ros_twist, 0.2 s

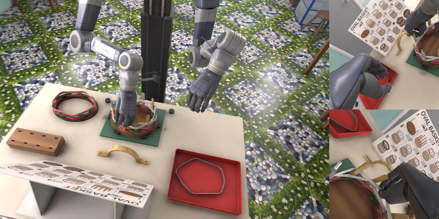R 485 -4 94, 10 -16 -98, 96 27 6, 0, tips 15 40 124, 20 52 125, 4 52 125, -13 47 121, -28 49 109. L 435 237 218, 0 0 -100, -86 51 0, 18, tips 15 -31 124, 21 -63 125, 4 -63 125, -13 -64 122, -28 -65 110. Base. Camera 977 170 813, -63 -5 -77, -16 98 7

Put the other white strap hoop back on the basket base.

right_twist: {linear: {x: 0.000, y: 0.001, z: -0.023}, angular: {x: 0.00, y: 0.00, z: 0.00}}
right_gripper: {position: 0.000}
right_thumb: {thumb_x: -0.007, thumb_y: -0.055, thumb_z: 0.025}
right_index: {index_x: 0.002, index_y: 0.040, index_z: 0.018}
right_middle: {middle_x: -0.004, middle_y: 0.019, middle_z: 0.007}
right_ring: {ring_x: 0.000, ring_y: 0.000, ring_z: 0.000}
right_little: {little_x: 0.000, little_y: 0.000, little_z: 0.000}
left_twist: {linear: {x: 0.000, y: 0.000, z: 0.000}, angular: {x: 0.00, y: 0.00, z: 0.00}}
left_gripper: {position: 0.017}
left_thumb: {thumb_x: 0.000, thumb_y: 0.000, thumb_z: 0.000}
left_index: {index_x: 0.000, index_y: 0.000, index_z: 0.000}
left_middle: {middle_x: 0.000, middle_y: 0.000, middle_z: 0.000}
left_ring: {ring_x: 0.000, ring_y: 0.000, ring_z: 0.000}
left_little: {little_x: 0.000, little_y: 0.000, little_z: 0.000}
cmd_vel: {linear: {x: 0.000, y: 0.000}, angular: {z: 0.00}}
